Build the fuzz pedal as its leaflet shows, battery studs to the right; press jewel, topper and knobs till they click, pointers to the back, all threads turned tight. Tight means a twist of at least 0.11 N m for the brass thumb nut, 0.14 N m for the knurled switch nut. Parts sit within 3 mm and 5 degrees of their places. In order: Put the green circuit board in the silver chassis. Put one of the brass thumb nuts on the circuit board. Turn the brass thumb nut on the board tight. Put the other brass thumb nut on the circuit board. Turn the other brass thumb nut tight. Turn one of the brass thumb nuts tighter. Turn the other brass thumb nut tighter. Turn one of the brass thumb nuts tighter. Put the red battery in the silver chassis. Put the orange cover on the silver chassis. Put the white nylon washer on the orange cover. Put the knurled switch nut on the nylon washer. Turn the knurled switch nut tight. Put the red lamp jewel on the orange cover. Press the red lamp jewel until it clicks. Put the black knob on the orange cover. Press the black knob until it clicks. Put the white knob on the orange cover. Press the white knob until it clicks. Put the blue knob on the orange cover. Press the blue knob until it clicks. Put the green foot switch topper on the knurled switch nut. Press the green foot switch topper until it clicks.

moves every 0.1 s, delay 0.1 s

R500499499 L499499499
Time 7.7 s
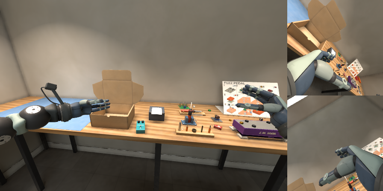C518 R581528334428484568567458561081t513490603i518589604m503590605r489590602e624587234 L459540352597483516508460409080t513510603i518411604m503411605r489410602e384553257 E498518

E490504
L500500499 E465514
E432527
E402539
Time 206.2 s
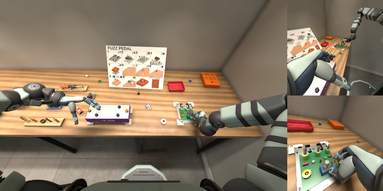C551 R575655330472586541583500556002t512531589i516554592m506538553r492536546e601555285 L438604307550567444425500433080t513510603i518411604m503411605r489410602e392529264 E500552

Rt500499500i501500500
Ri500501500
R501500499
Rt499499500i499501500
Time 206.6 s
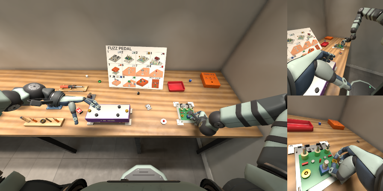C551 R576656330472587541583500556004t512530590i516556593m506538553r492536546e601555285 L438604307549567444425500433080t513510603i518411604m503411605r489410602e392529264 E500552

Rt500497500i500502500
R500500499t500496500i500504500
Ri500503500
Rt501496500i499500499m500499504r500499504
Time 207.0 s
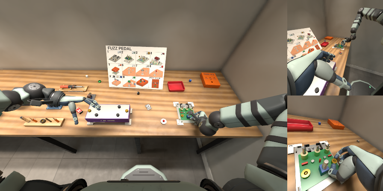C551 R576656330472587541583500556010t512526589i516559593m506538553r492536547e601555285 L438604307549567444425500433080t513510603i518411604m503411605r489410602e392529264 E500552

Rt502497501i499498499m500500505
Rt502497501m500500505r500499504
Rm500500505r500499505
hold
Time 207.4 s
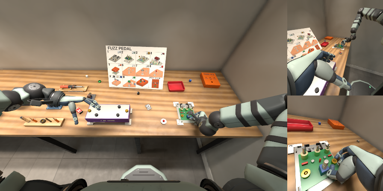C551 R576656330472587541583500556011t514523590i515557592m506537560r492534553e601555285 L438604307549567444425500433080t513510603i518411604m503411605r489410602e392529264 E500552

hold
R500500499500493500500
R500500499500487500500r500500501
R501499500500484500500
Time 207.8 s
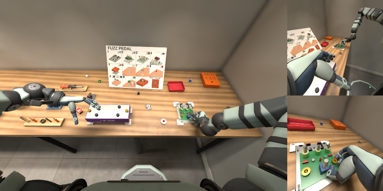C551 R576656330467587537575501566012t514523590i515557592m506537561r492534555e604554282 L438604307550567444425500433080t513510603i518411604m503411605r489410602e392529264 E500552

R501499500500483500500
R501499500500484500500m500500501
R501499500500484500500
R500499500501484500500
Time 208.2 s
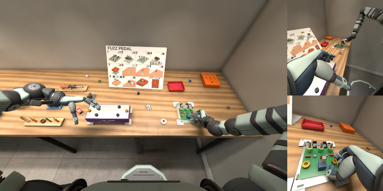C551 R576656330459587528557501582012t514522590i515557592m506537562r492534555e607553278 L438604307549567444425500433080t513510603i518411604m503411605r489410602e392529264 E500552

R500499500501484500500
R500499499500484501500
R500499499500485501500
R501499499500490500500
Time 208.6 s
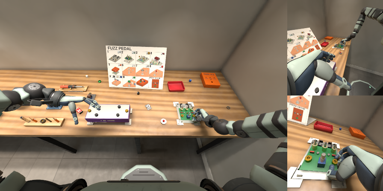C551 R575656330453586519539500592012t514522590i515557592m506537562r492534555e609553275 L438604307549567444425500433080t513510603i518411604m503411605r489410602e392529264 E500552

hold
hold
hold
Rt500503500i500497500
Rt500505500i500495500
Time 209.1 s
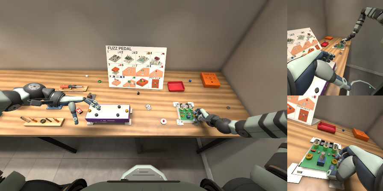C551 R576656330453587518536500593010t514524590i515555592m506537562r492534555e609553275 L438604307549567444425500433080t513510603i518411604m503411605r489410602e392529264 E500552

Ri500495500
Ri500501500
hold
Rt500501500i500501500
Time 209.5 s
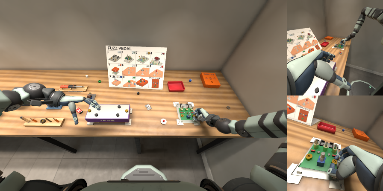C551 R576656330453587517536500593006t514527590i515555592m506537562r492534555e609553275 L438604307549567444425500433080t513510603i518411604m503411605r489410602e392529264 E500552

Rt500501500
Rt500502500
Rt500502500
Rt500502500
Rt501501498i501495498
Rt501510494i502487494m500500498r500500498
Rt503516489i504482489m500500497
